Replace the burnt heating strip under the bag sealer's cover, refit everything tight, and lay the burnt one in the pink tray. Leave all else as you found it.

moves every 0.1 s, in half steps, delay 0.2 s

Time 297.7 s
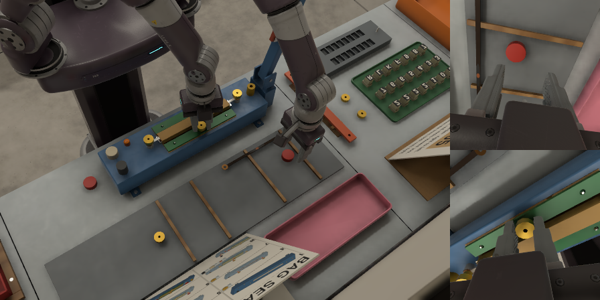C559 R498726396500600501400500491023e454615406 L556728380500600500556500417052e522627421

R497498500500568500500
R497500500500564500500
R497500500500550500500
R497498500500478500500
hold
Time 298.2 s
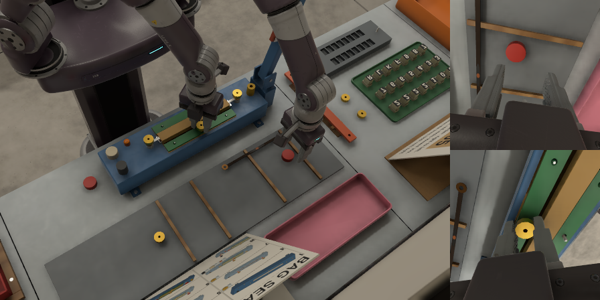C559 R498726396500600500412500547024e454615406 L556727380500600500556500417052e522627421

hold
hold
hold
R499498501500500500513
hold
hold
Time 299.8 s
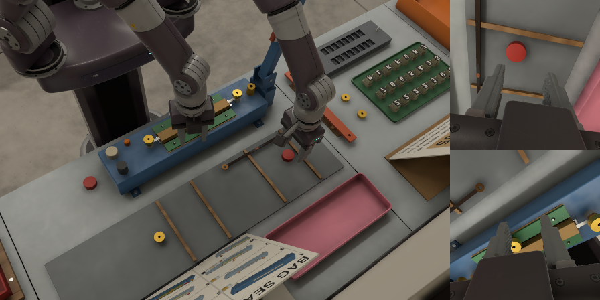C559 R491718374501600501408501461040e447612394 L556727380500600500556500417052e522627421

R457524373497386500500
R459530377499388499500
R460540381499388499500
R465544397497388500500
R473538423497388500500
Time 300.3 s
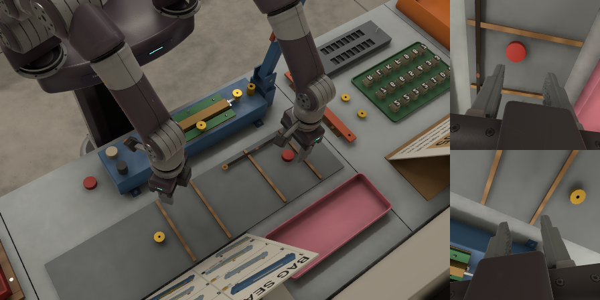C559 R480725341500600502487502401040e444622374 L556727380500600500556500417052e522626421

R483524454496412499500
R492510482496456499500
R497502497
hold
hold
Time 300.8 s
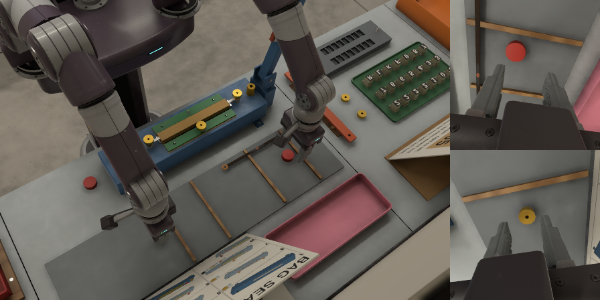C559 R475732326500600500556500417040e442629367 L556727379500600500556500417052e522626421

R500518500500490500500
R501536499500480500500
R501542499500482500500
R500536500500490500500
R499522501
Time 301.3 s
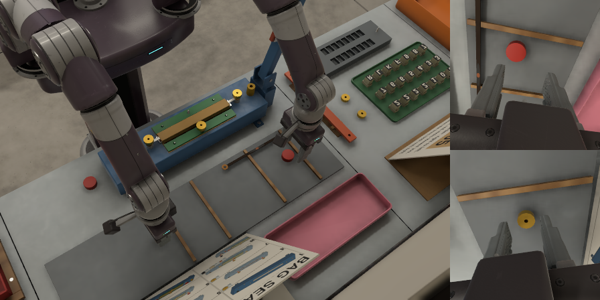C559 R475738326500600500563500422040e444633365 L556727379500600500556500417052e522626421

R499508501500498500460
R499502501
hold
hold
hold
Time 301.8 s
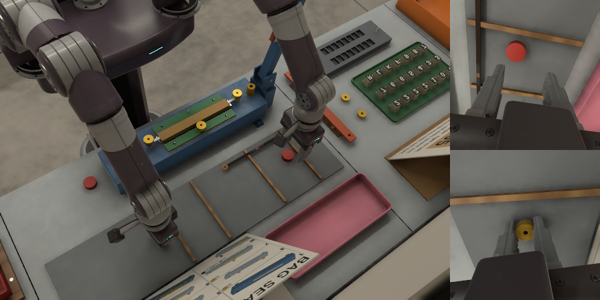C559 R475742326499600500566501425022e445636365 L556727380500600500556500417052e522626421

hold
R499484501
R499466501499496499500
R499434501500472500500
R499410510500446500500
R504404539500434500500
R510418575501432501500
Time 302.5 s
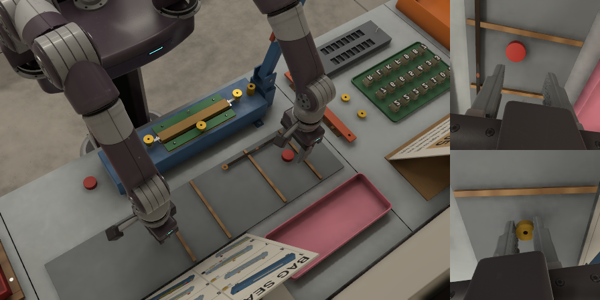C559 R476732326500600500576500435022e442627368 L556727379500600500556500417052e522626421

R514450603501432501500
R517478620503430500500
R518492628503430500500
R519494629503430500500
R518496628503432500500
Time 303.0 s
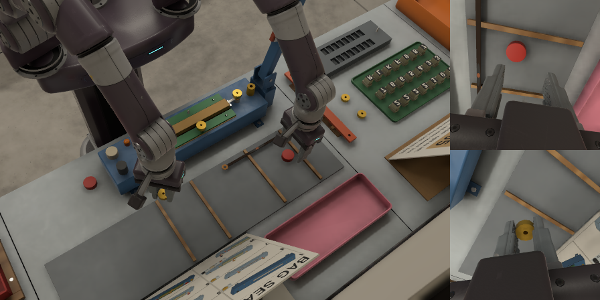C559 R479718350500600499600500492022e442612385 L556727380500600500557500417052e522627421

R516498630501432501500
R518496628503432500500
R518496628503430500500
R516496627503430500500
R514498620503432500500
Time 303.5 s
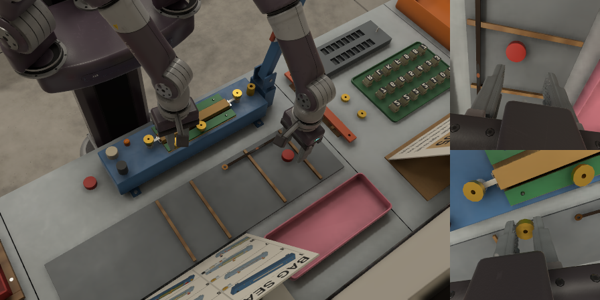C559 R485717384500600499585501553022e444607403 L556727380500600500556500417052e522627421

R512506593503432500500
R508510562503436500500
R503508532503460500500
hold
hold
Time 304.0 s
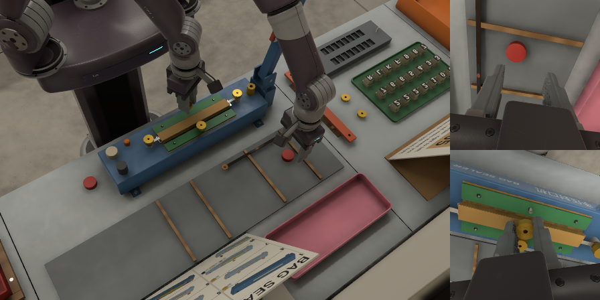C559 R489718408500600499540501592022e446607414 L556727380500600500556500417052e522627421

hold
R496512502
R496524502
R499524501500498497500
R499518501
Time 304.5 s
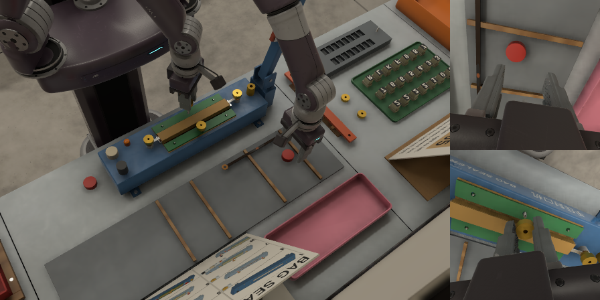C559 R489721408499600500538500593022e448609414 L556727380500600500556500417052e522627421

R496514502500500500500
R496510502
R497510500
R497508500
hold
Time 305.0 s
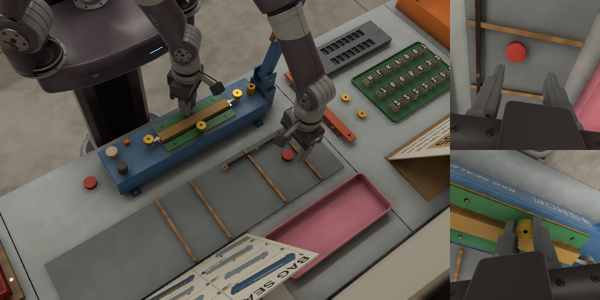C559 R489725408500600500537500593022e450611413 L556728380500600500556500417052e522627421

hold
hold
R497506503500550500500
R497506503500598500500
R496506502499618499500
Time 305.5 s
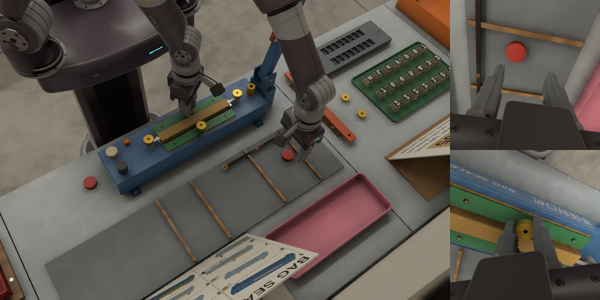C559 R489726408500600500550500587022e450611413 L556727380500600500556500417052e522627421

R496506502499620499500
R496506502500620500500
R496506502500620500500
R496506502500620500500
R496506502500620500500
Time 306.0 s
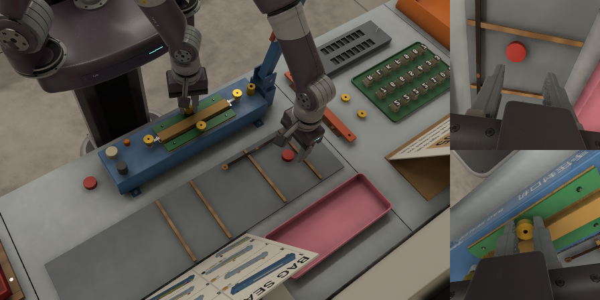C559 R489726408500600500600500495022e450611414 L556728380500600500556500417052e522627421

R496506502500622500500
R496506502500620500500
R494506500500620500500
R494506500500620500500
R494506503500620500500
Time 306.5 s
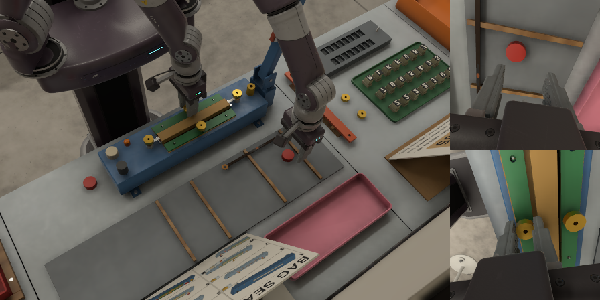C559 R489726408500600500539500408022e450611413 L556728380500600500556500417052e522627421

R494506503500620500500
R494506503500620500500
R494506503500620500500
R494506503500620500500
R494506503500620500500
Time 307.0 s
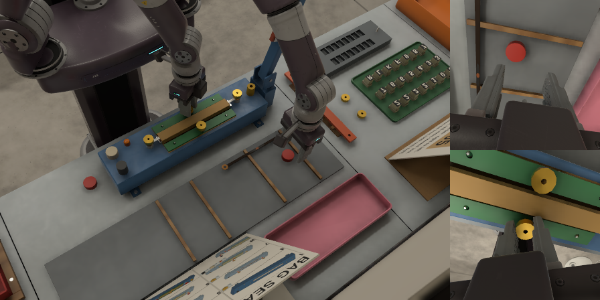C559 R489726408500600500435500424022e450611413 L556727380500600500556500417052e522627421

R494506503500620500500
R494506503500620500500
R496506504500622500500
R496506504500620500500
R496506504500620500500
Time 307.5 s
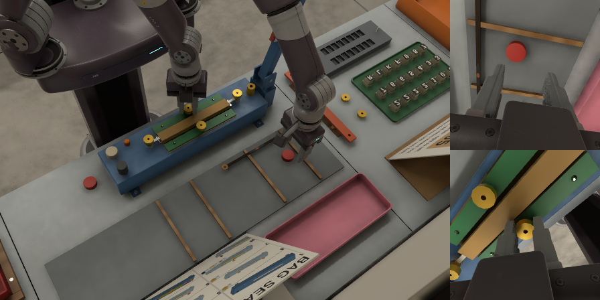C559 R489726408500600500403500525022e450611413 L556727380500600500556500417052e522627421

R496506504500620500500
R497506503500618500500
R497506503500608500500
R497506503500568500500
R497506503500526500500
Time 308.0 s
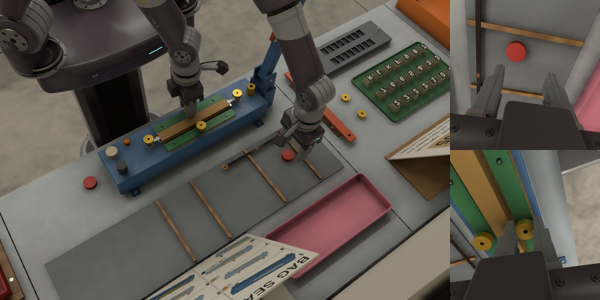C559 R489726408501600500475500597022e450611413 L556727380500600500556500417052e522627421

hold
hold
R499498501
hold
hold
hold
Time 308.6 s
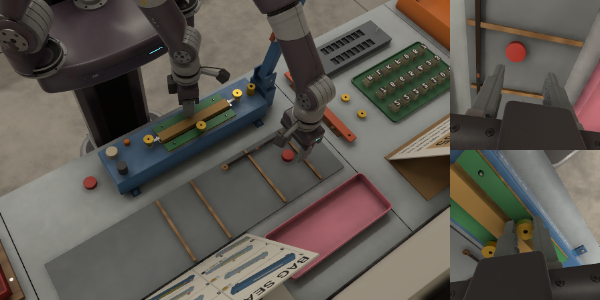C559 R489726408500600500487500599022e450611413 L556727380500600500556500417052e522627421

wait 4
R497498500500492500511
R499502501500450500500
R499504501500406500500
R497504500500386500500
R497500500500382500500
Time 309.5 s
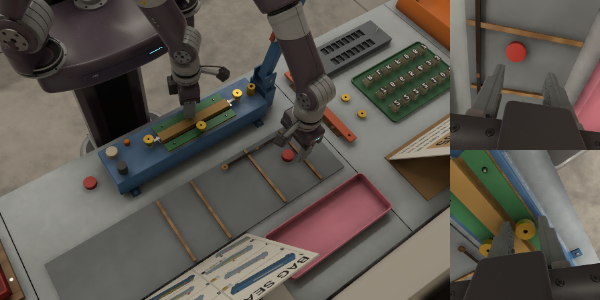C559 R489726408500600500462500592033e450611413 L556727380500600500556500417052e522627421

R497498500501382501500
R497498500501382501500
R497500500500382500500
R499498501500380500500
R499498501500382500500
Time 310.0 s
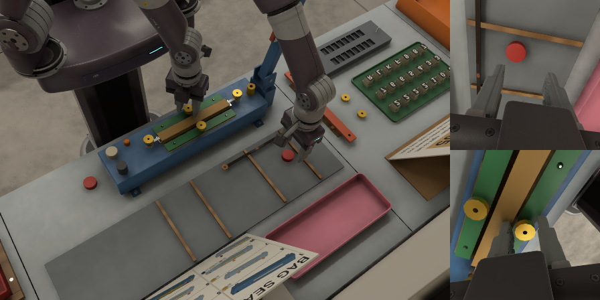C559 R489726408500600500400500508033e450612413 L556727380500600500556500417052e522627421

R497498500501382499500
R497498500500382500500
R497498500500382500500
R497498500501380501500
R497498500501380501500
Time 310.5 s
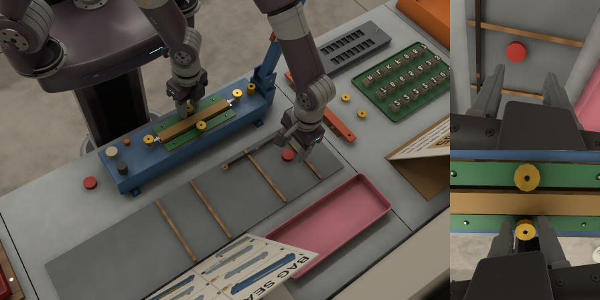C559 R489726408500600500449500414033e450611413 L556727380500600500556500417052e522627421

R499500501500382500500
R499500501500382500500
R497498500500382500500
R497498500501380499500
R497498500501380499500
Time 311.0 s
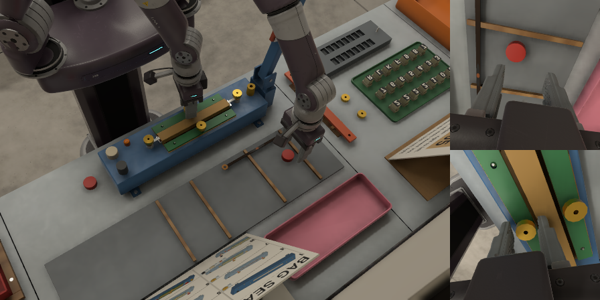C559 R489726408499600500554500416033e450612413 L556727380500600500556500417052e522627421

R497498500500382500500
R497498500500382500500
R499498501500382500500
R497498500500382500500
R497498500501390499466
